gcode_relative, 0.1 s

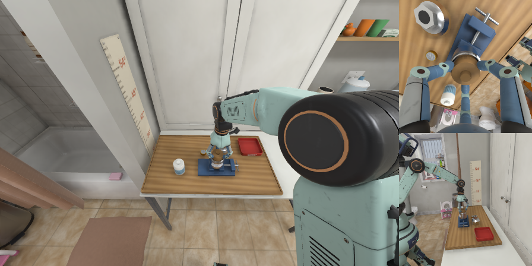R 474 199 1004, 0 0 -100, -99 -11 -1, 50, tips 0 -33 146, 29 16 146, -29 16 146. Base. Camera 54 223 1533, 72 12 -69, 16 -99 0

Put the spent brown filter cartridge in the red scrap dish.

G91 G1 X0.1 Y0.0 Z10.1 A0.0 B0.0 C0.0 S34.8
